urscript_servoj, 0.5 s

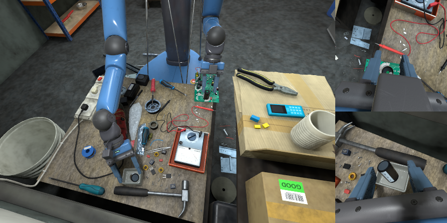R joints -11 41 44 26 -45 143, 775 -13 62, 57 42 -70, 59 -80 0, 64. L joints 7 -32 143 2 -76 0, 353 239 105, 57 3 -82, 10 -99 3, 40. Torso joints 272. Camera 868 206 676, -53 -19 -83, -22 97 -8
servoj([-0.1891, 0.7105, 0.7700, 0.4461, -0.7928, 2.4938]) # right
rq_move(83) # right
servoj([0.1146, -0.5672, 2.5038, 0.0370, -1.3301, -0.0024]) # left
rq_move(146) # left
set_torso([0.272])

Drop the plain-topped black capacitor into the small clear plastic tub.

servoj([-0.1725, 0.6130, 1.0890, 0.3868, -1.0023, 2.5888]) # right
